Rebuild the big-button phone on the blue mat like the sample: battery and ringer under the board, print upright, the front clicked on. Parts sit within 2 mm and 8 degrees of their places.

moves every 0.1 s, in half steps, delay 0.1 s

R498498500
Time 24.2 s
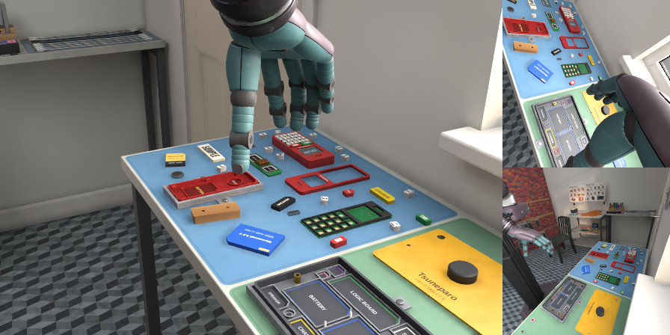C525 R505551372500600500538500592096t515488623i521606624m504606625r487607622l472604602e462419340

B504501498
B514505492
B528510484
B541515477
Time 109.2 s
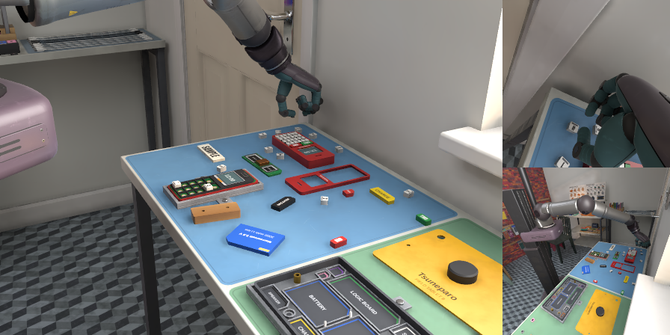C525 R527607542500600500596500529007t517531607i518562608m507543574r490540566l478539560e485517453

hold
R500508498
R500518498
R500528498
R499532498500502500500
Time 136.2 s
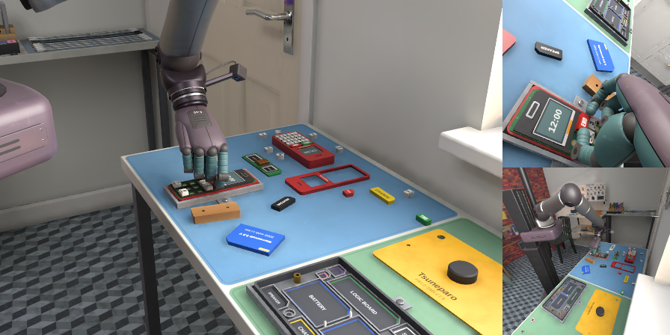C525 R485610467500600500540500408010t518530606i518564608m506544563r490543555l478542551e493501429

Rt500498500i500502500
hold
Rm500499502r500499502l500499501
Ri500501500m500500506r500498504l500498504
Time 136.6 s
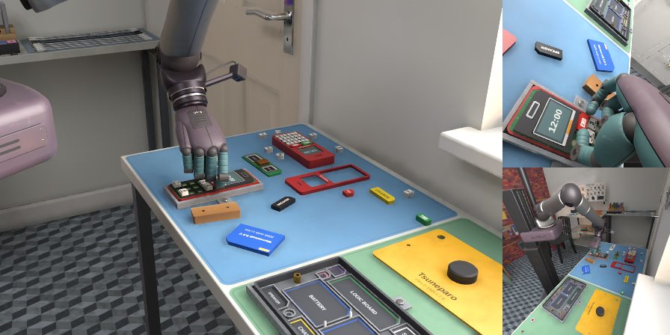C525 R485610467500600500540500408012t518528606i518565608m506544563r490543555l478542551e493501429

R499496498m500500506r500498507l501497504
R499490498m500500506l501499505
R500478498m500500505
R500460500m500500504r500500502l500500503
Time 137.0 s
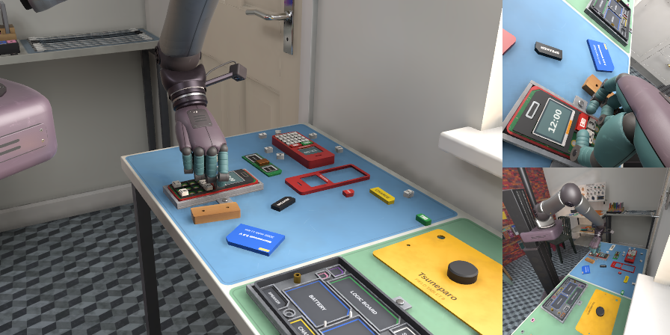C525 R484610467500600500540500408012t518528606i518566608m506544570r490541562l478539556e493501429

R506448510502502500500t500502500i500499500m500500503r500500503l500500503
R517448524500504500500t500504499i500496499m500500499r500500501l501500500
R536460547500508500500t500501500i500499500m500500501r500500502l501500501e495496511
R558476577500512500500t500503499i501497499m500500499r500500499l501500499e496522534
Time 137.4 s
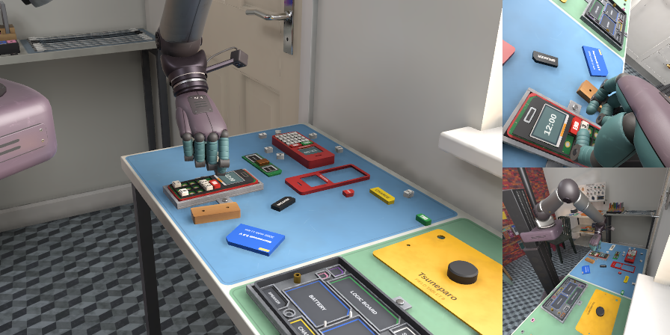C525 R485603468500600500539500408010t518529606i518565608m506544573r490541565l478539559e492496428

R573490599500516500500t500499500i500499500m500500501r500500501l500500501
R584496614500518500500t500502499i500497499m500500499r500500499l500500499
R588498617500520500500t500499501i500501501m500500501r500500501l500500501
R590498617502520500500i500501501
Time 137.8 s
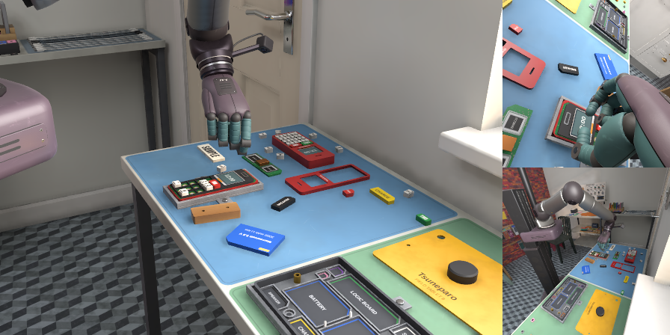C525 R496600482500600500532500405007t518531606i518562607m506544573r490541565l479539559e491501435

R581500609502518499500
R570506594502516499500
R552516570500512498500
R533530543
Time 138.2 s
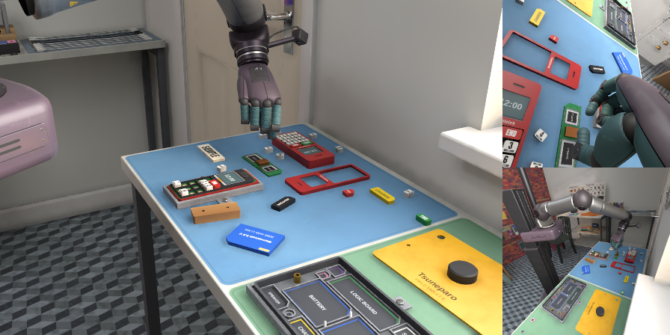C525 R510600500499600500522500402008t518530607i518563608m506544574r490541566l479539560e486511449

R516534520
R506530508
R502520500
hold
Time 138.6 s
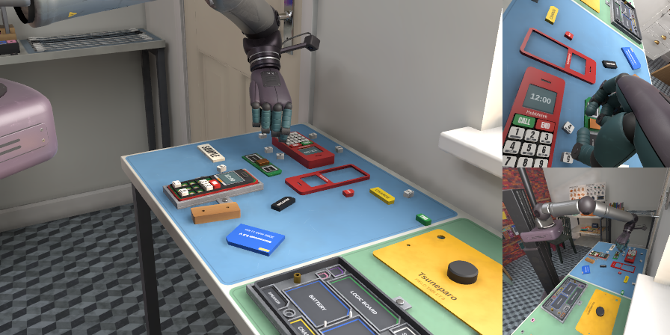C525 R514605506500600500518500402008t518530607i518563608m506544574r490541566l479539560e483519456

hold
hold
hold
R500510498
R500520498
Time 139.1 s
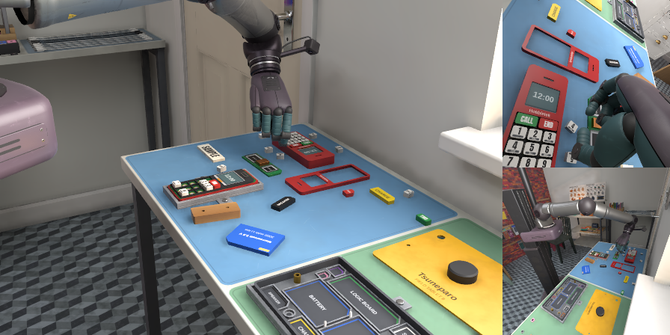C525 R514607506500600500518500402008t518530607i518563608m506544574r490541566l479539560e483519456

R500530498
R499532498
R499528498
R498522500
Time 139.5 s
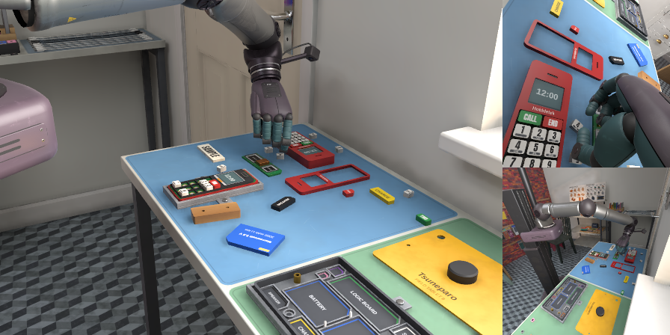C525 R515611506500600500518500402008t518530607i518563608m506544574r490541566l479539560e482522457

R498516500
R498510500
hold
hold
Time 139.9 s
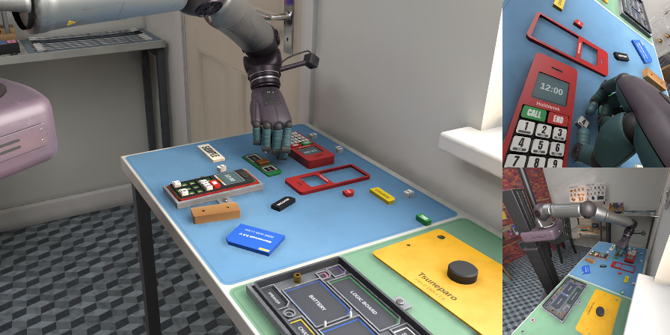C525 R514614506500600500518500402008t518530607i518563608m506544574r490541566l479539560e482524457

Rt499505500i500495500
hold
Rt500504500i501495500
Ri501495500
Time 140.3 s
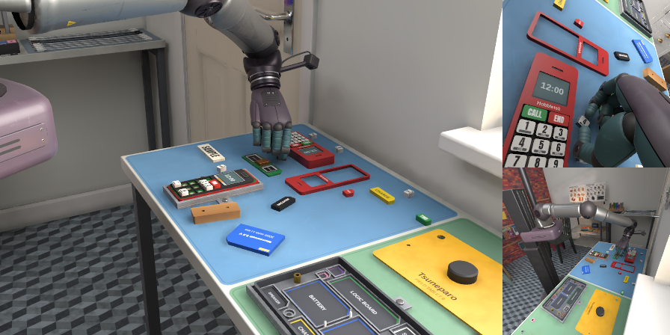C525 R515614506500600500518500402003t517534607i518560608m506544574r490541566l479539560e482525457

Ri501495500
Rt500499499i500499499
Rt500502497i500498497m500500498r500500498l500500498
Rt501503497i500497497m500500497r500500497l501500497
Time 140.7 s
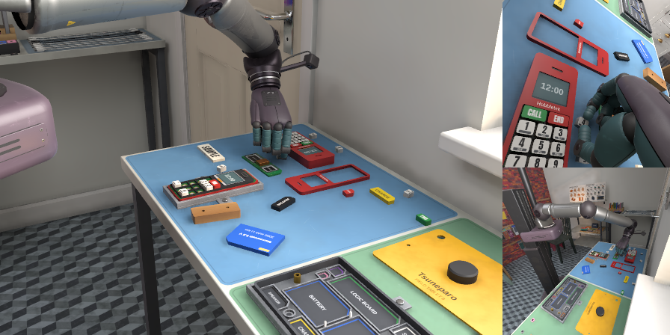C525 R515614506500600500518500402001t517534607i519556609m506544574r490541566l479539560e482524457

Rt501504498i501496498m500500497r500500497
Rm500500497r500500497l501501497
Rt500504498m500500497r500500497
Rm500500497l500500498
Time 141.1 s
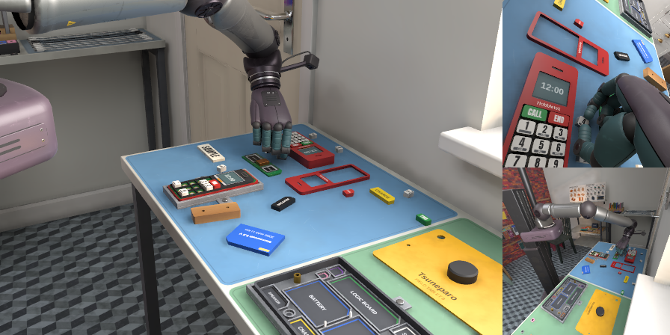C525 R515614506500600500518500402001t518534606i519557608m506544570r490541562l479539556e482525457

Ri500495498m500500497r500501497l500500498
hold
Rm500500497r500501497l500501498
R499496498
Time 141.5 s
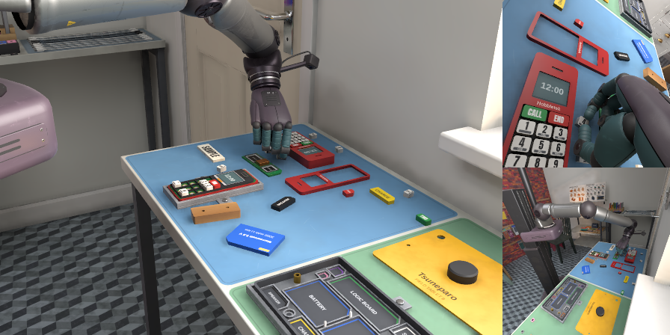C525 R515614506500600500518500402001t518534606i518557608m507544567r490541559l479540553e482525457

R499490498
R499476498m500501498r500501499l500501499
R499454498
R494438492500492500500
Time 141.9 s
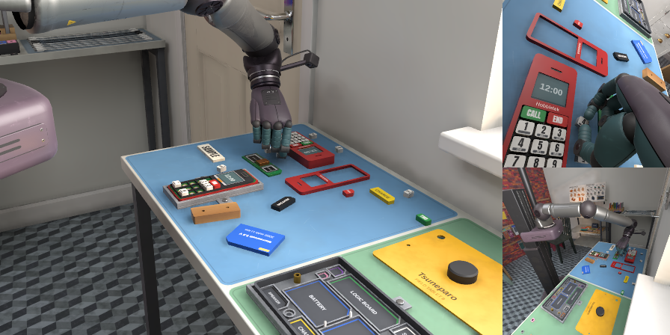C525 R514613506500600500518500402001t518534606i518557608m507544564r490542557l478541552e482524457

R484430482500478500500
R467438466500454500500
R450456449500430500500
R435474436500410500500e525404420
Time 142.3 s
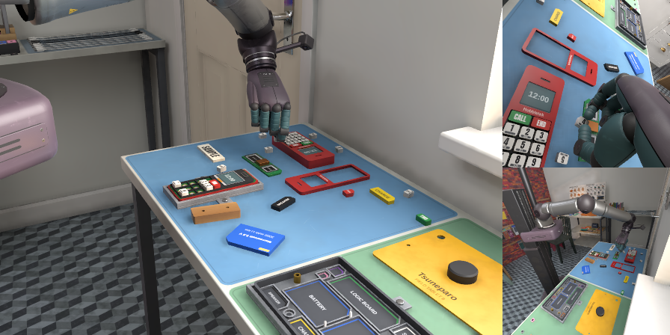C525 R513603504500600500528500404002t518534606i518557608m507545563r490542557l478542551e485514452

R427488427500398500500e520408416
R422496422500392500500e513414417
R418498421500390500500e507420419
R416500419498390501500e502426420
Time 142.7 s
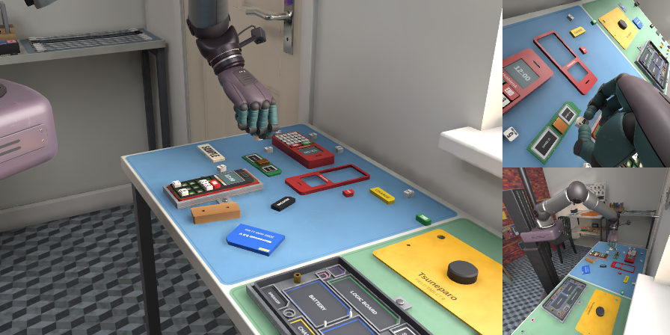C525 R502600494501600501573500431002t518534606i518557608m507545563r490542557l478542551e488498439

R416500421498388501500e498432421
R418500421498390501500e496440421
R418500421500390502500e492444418
R423504426500398500500e496458421
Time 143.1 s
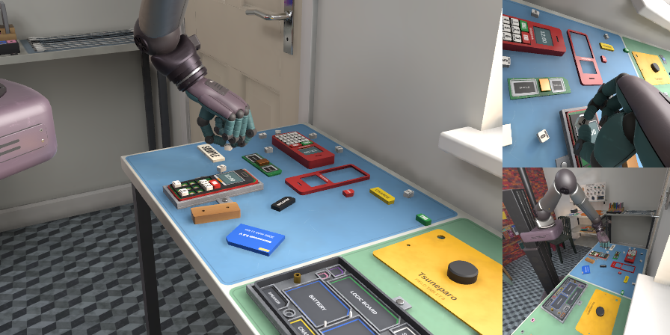C525 R489600482501600500599499486002t518534606i518557608m507545563r490542557l478542551e488487426

R433512437500412500500e504476429
R447524453500434502500
R468536472500458502500
R483540486
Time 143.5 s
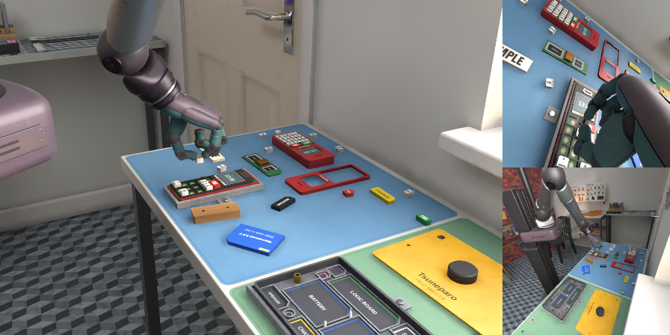C525 R478602471501600500593500537002t518534606i518557608m507545563r490542557l478542551e488482415

R493534494
R497522497
hold
hold
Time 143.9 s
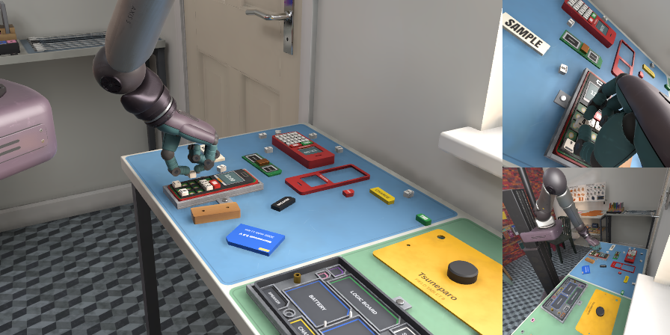C525 R476608470500600499589500545002t518534606i518557608m507545563r490542557l478542551e490487415

hold
hold
R500502500502496500500
R500504500502492500500
R500508500
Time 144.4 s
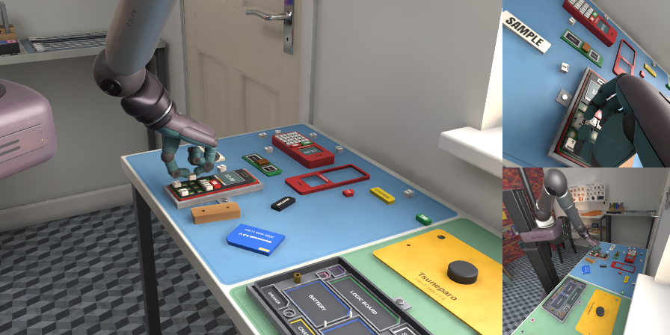C525 R476608470500600500589500546002t518534606i518557608m507545563r490542557l478542551e491488415

R500510500500494500500
R500510500
hold
R499504498
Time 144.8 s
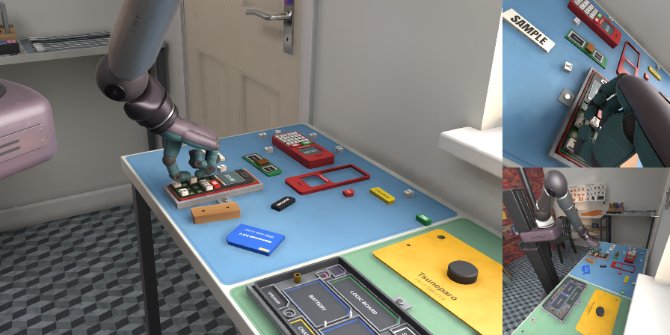C525 R476610470500600500587500549002t518534606i518557608m507545563r490542557l478542551e491489415

hold
hold
hold
Rt500503499i501496498
Rt500501499i500499499
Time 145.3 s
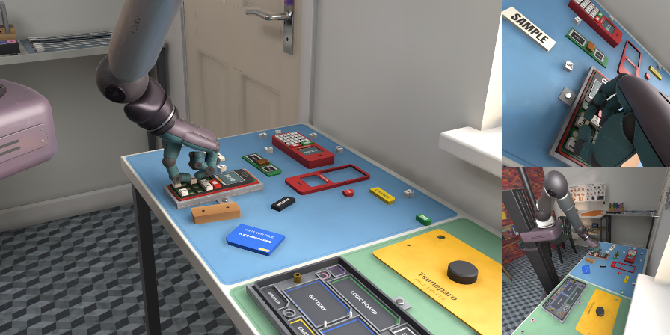C525 R476610470500600500587500549002t518534606i518557608m507545563r490542557l478542551e492489415

Rt500499500i500501500
Rt500497500i500503500
hold
Rt500501500i499503500m500499505r500499504l500499503
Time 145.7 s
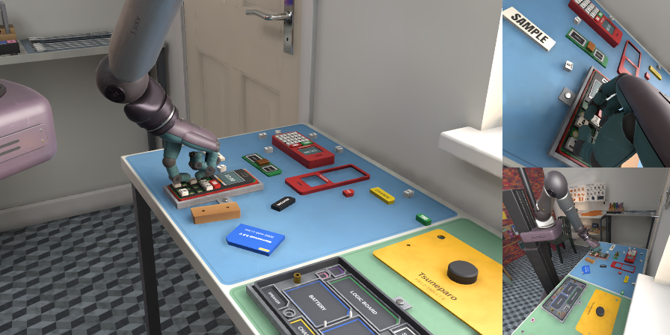C525 R476610470500600500587500549004t518533606i518558608m507545563r490542557l478542551e492489415

R498498500t500502500m500499506
R498492500i500501500m500500506l501497504
R498484500m500500506r500498504l501498503
R500468500m500500505l501499503
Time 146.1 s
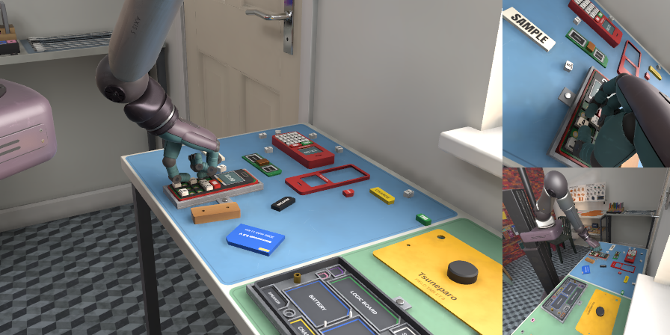C525 R476610470500600500587500549004t518533606i518561608m507544569r490541560l478540555e491489415

R504454501500498498500t500497500i500503500r500499503e479452483
R520448511501488496500r500500502l500500502e473442475
R539452526501472494500t500497500m500500501r500500502e472444469
R573468550502446492500l500500502e478458464
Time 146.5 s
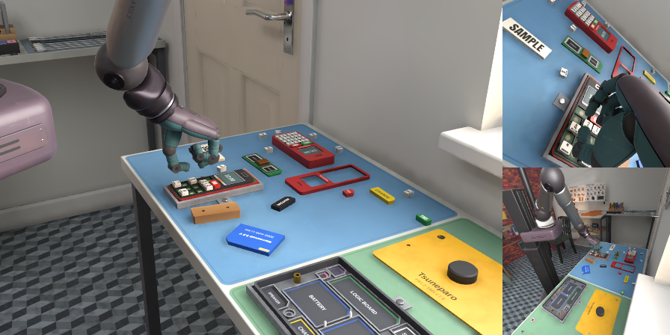C525 R477604471500600500587500550007t518531606i518563608m507544573r490540564l479539558e488483413

R601482569501422486500e488478462
R623492582498398481500r500501501e502500466
R632496586497384477500
R634498587493376476500
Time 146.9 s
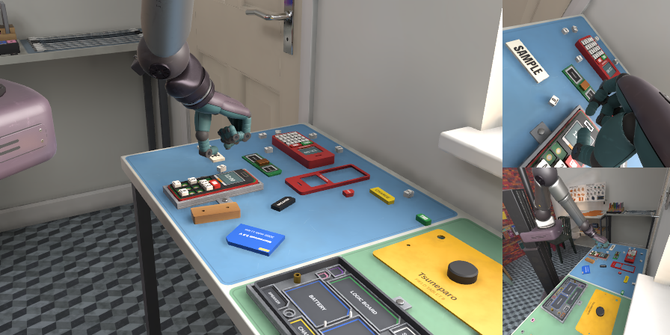C525 R491600480506600502563495578009t518530606i518564608m507544574r490540566l479539560e486477408

R634500585489378475500
R637500583487390476500
R637500583489408479500
R636500585493440486500
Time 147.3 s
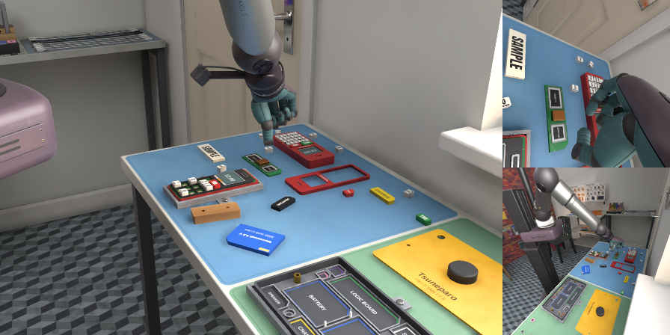C525 R513600495517598504501496600009t518530606i518564608m507544574r490540566l479539560e490485408

R632500584496468493500
R618502577
R598508564
R570520545
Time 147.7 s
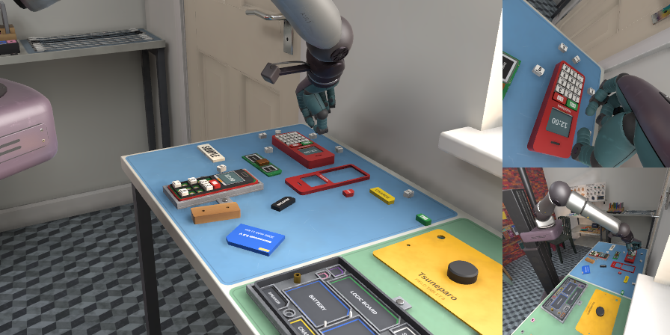C525 R535601508521598506474500597009t518530606i518564608m507544574r490540566l479539560e495500418

R545530527
R523530514
R511524507
hold
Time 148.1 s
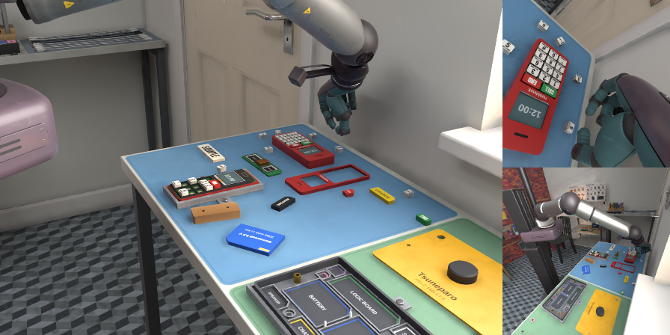C525 R545605514521598506474500596009t518530606i518564608m507544574r490540566l479539560e496510426

hold
hold
hold
R498508500
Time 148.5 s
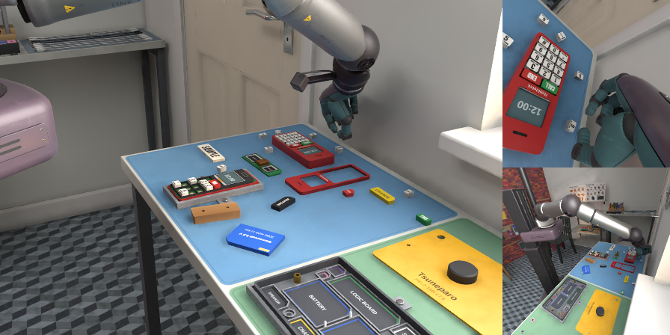C525 R546606515522597506474500597009t518530606i518564608m507544574r490540566l479539560e496512426

R502516500
R503524503
R505526503
R503524503
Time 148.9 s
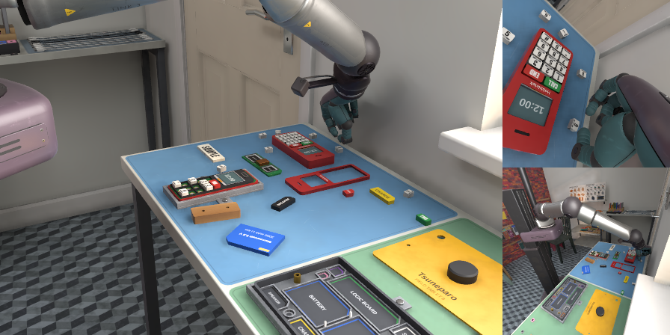C525 R546609515522597506474500597009t518530606i518564608m507544574r490540566l479539560e496514427

R503522503
R502516500
R500514500
hold
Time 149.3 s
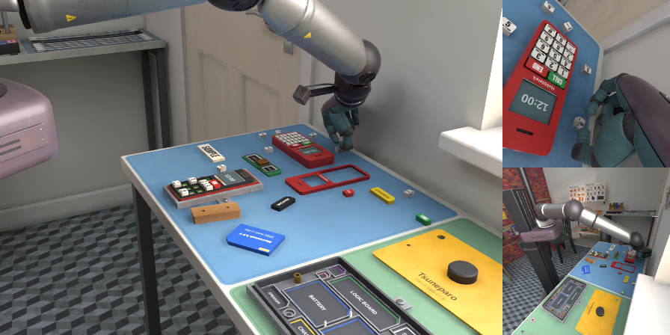C525 R547613515521598506474500596009t518530606i518564608m507544574r490540566l479539560e496518428

R500504500
hold
hold
hold
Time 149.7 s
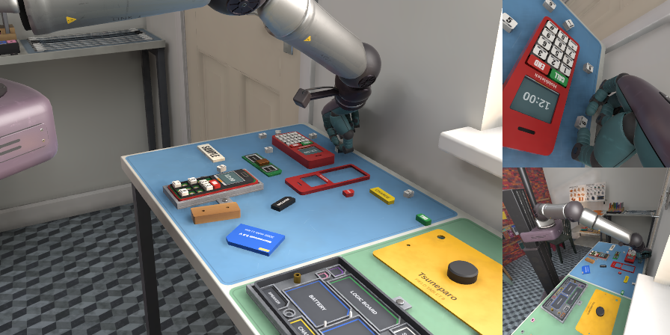C525 R547614516522597506474500597009t518530606i518564608m507544574r490540566l479539560e496519429

Rt500505500i500495500
hold
Ri500495500
Ri501494500
Rt500498500i500498499
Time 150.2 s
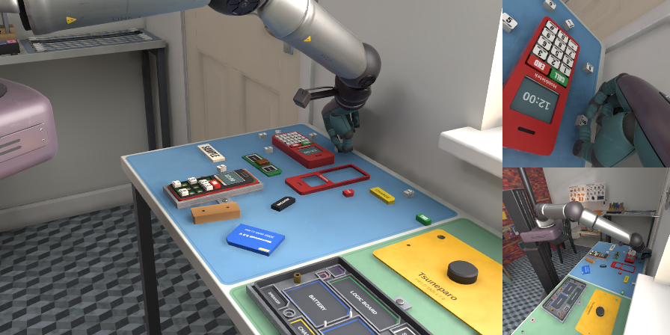C525 R547614516522597506474500597003t518534607i518559609m507544574r490540566l479539560e496519429

Rt501501498i501497497m500500498r500500498l500501498
Rt501504497i501497497m500500497r500500497l501500497
Rm500500497l501500497
Rt500505498i501495499m500500497r500500497l501501497
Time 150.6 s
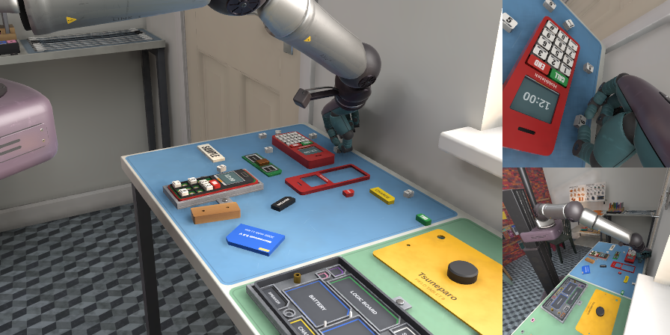C525 R547614516522597506474500597003t518533606i519558608m507544572r491540564l479539558e496519429

Rt500504498m500500497r499500497l501500497
Rm500500497l500500498
Rm500500497r500500497l500500498
hold
